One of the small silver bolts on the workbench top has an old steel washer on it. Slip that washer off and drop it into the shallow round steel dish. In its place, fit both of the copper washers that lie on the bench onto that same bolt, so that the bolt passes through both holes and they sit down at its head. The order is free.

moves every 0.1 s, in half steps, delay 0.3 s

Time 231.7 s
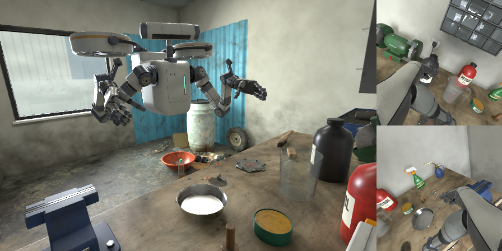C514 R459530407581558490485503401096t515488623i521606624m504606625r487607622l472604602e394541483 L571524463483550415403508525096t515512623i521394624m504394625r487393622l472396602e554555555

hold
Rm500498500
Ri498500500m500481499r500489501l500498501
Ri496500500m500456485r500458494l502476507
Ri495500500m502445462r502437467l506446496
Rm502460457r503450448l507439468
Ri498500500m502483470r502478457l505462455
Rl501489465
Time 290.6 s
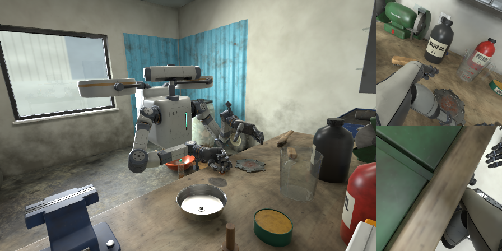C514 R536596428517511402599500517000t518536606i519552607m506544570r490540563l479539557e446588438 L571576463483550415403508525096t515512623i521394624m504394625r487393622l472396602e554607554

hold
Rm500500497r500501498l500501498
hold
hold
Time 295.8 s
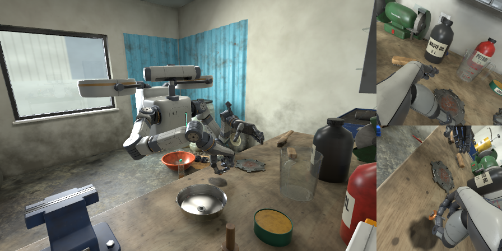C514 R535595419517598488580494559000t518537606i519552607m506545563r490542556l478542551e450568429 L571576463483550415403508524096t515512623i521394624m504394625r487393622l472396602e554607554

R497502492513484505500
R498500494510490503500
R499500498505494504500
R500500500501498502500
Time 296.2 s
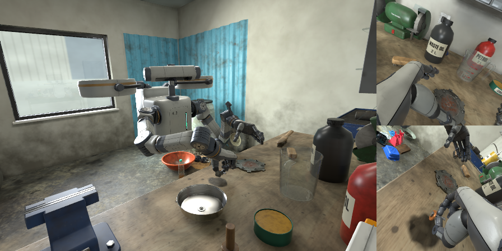C514 R534595418513599507569487572000t518537606i519552607m506545563r490542556l478542551e461565430 L571576463483550415403508524096t515512623i521394624m504394625r487393622l472396602e554607554

hold
hold
R500508500
R500516500
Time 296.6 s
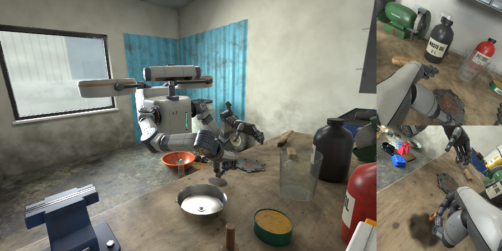C514 R534595417510599512565484575000t518537606i519552607m506545563r490542556l478542551e466563431 L571576463483550415403508525096t515512623i521394624m504394625r487393622l472396602e554607554

R500516500
R500514500
R500512500
R500512500
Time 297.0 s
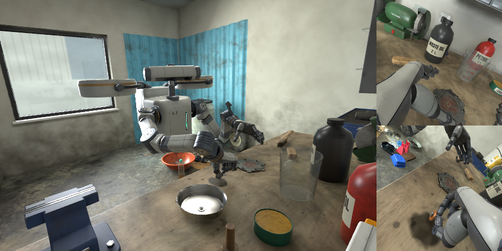C514 R534597417510599512565484574000t518537606i519552607m506545563r490542556l478542551e466564431 L571576463483550415403508525096t515512623i521394624m504394625r487393622l472396602e554607554

R498510501
R498508501
R498508501
R498508501
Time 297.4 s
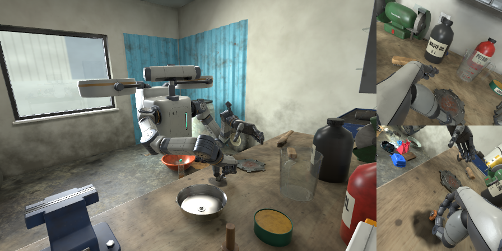C514 R534600417510599512565484574000t518537606i519552607m506545563r490542556l478542551e466565432 L571576463483550415403508525096t515512623i521394624m504394625r487393622l472396602e554607554

hold
hold
hold
R498502501t500502499i500498499
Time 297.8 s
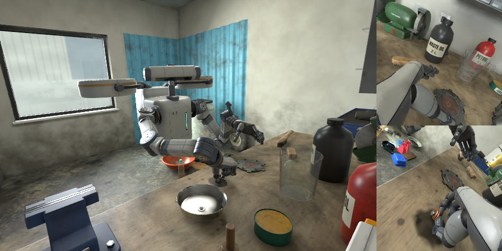C514 R534601417510599512565484574000t518537606i519552607m506545563r490542556l478542551e465566432 L571576463483550415403508525096t515512623i521394624m504394625r487393622l472396602e554607554

Rt500499500i500499500
Rt500498500i500502500
Rt500496501i500504500
Rt500493501i499509499m500499503r500499502l500499501
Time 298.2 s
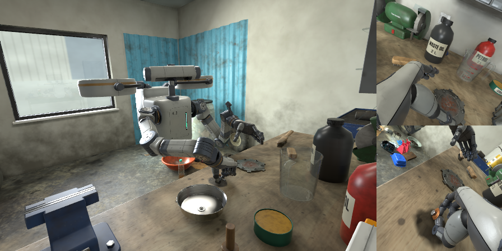C514 R534602418510599512565485574000t518537606i519552608m506545563r490542556l478542551e465566432 L571576463483550415403508525096t515512623i521394624m504394625r487393622l472396602e554607554

Rt501492502i499509500m500499507r500497503l501498505
Rt500493502i499505500m500498507r500499506l500499504
Rt500495501m500500506r500499504l501498504
Rt500496501m500500504r500500503l501499504
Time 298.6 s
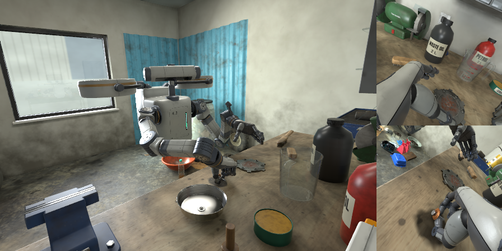C514 R534602418510599512565484574002t517534606i519557607m506545564r490542556l478542551e465566432 L571576463483550415403508525096t515512623i521394624m504394625r487393622l472396602e554607554

Rt500496501m500500503r500500502l501499504
R499498498t500497501m500500502r500500502
R500490497r500500502
R502480499r500500502l500500501
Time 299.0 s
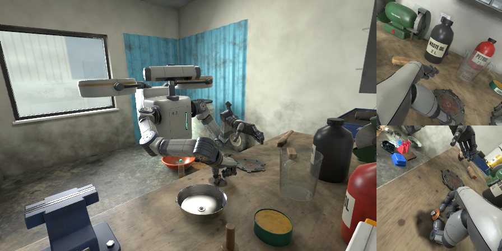C514 R534601418510599511565485574009t518529606i518562607m506543572r490540562l479539556e465566432 L571576463483550415403508525096t515512623i521394624m504394625r487393622l472396602e554607554

R501468502t500504500r500500502
R500464500t500505499
R500462500t500505500
R500472500
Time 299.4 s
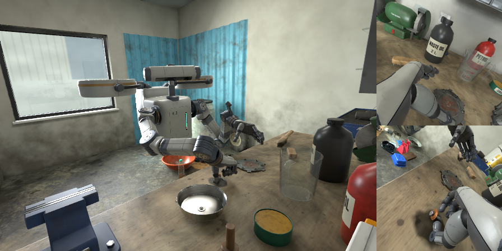C514 R534599417510599511565485574011t517526607i518562607m506543574r490540565l479539559e465565432 L571576463483550415403508525096t515512623i521394624m504394625r487393622l472396602e554607554

R500488500t500501500
R500496500
hold
hold
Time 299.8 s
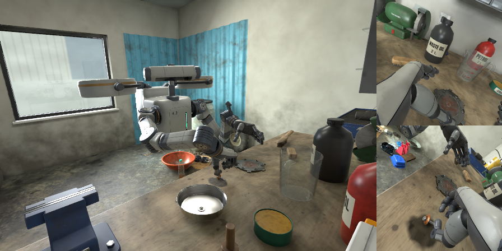C514 R534592417510599511565485574006t518531607i518562607m506543574r490540566l479539560e465562431 L571576463483550415403508525096t515512623i521394624m504394625r487393622l472396602e554607554

R495494503497506500500t499488501i498512500
R488484511495510496500t497482507i497520508
R477472519491518494500t496481509e428514487
R471462525490524492500t498489506i499511506e416508488
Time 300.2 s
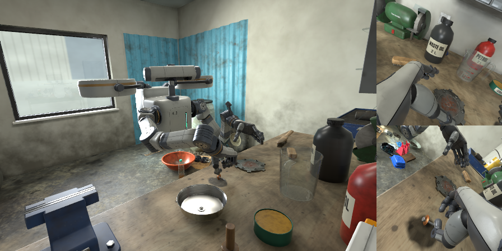C514 R534591418510599511565485574007t517531606i518563607m506543574r490540566l479539560e466562431 L571576463483550415403508525096t515512623i521394624m504394625r487393622l472396602e554607554

R466456531489526491500t500494503e414502492
R464454532486526490500
R462452534486528490500t500499500
R465452534489528491500
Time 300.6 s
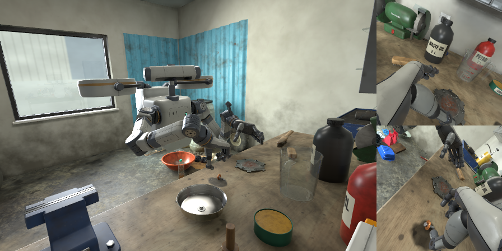C514 R529585422516599502575487565037t514511615i515583616m506543574r490540566l479539560e452564429 L571576463483550415403508525096t515512623i521394624m504394625r487393622l472396602e554607555

R469456532489526491500
R471460528490524492500
R476472522492518496500
R484482516495512496500
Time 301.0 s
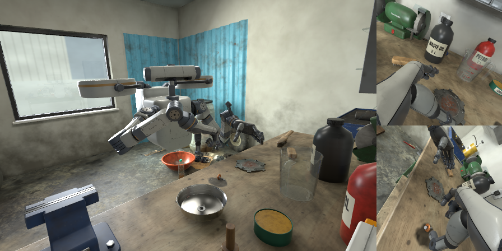C514 R521575428522597488586487549039t515510615i515584616m506543574r490540566l479539560e435563429 L571576463483550415403508525096t515512623i521394624m504394625r487393622l472396602e554607554

R493490507
hold
R502500499500500500500
hold
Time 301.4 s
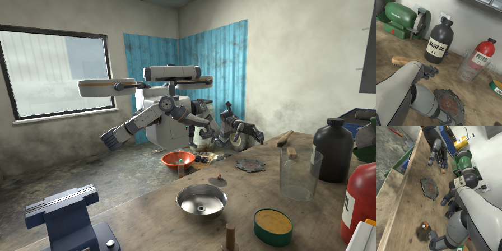C514 R517569432524595480591486539039t515510615i515584616m506543574r490540566l479539560e427560430 L571576463483550415403508525096t515512623i521394624m504394625r487393622l472396602e554607554

hold
hold
hold
hold
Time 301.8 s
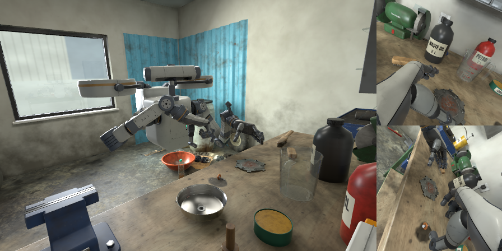C514 R517569432524595480591486539039t515510615i515584616m506543574r490540566l479539560e427560430 L571576463483550415403508525096t515512623i521394624m504394625r487393622l472396602e554607554

hold
hold
hold
hold
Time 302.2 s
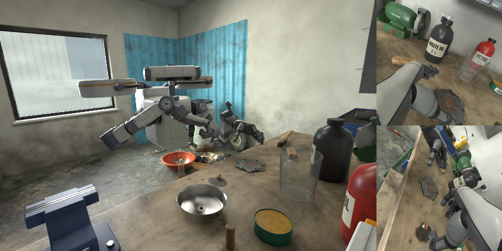C514 R517569432524595480591486539039t515510615i515584616m506543574r490540566l479539560e427560430 L571576463483550415403508525096t515512623i521394624m504394625r487393622l472396602e554607554

done
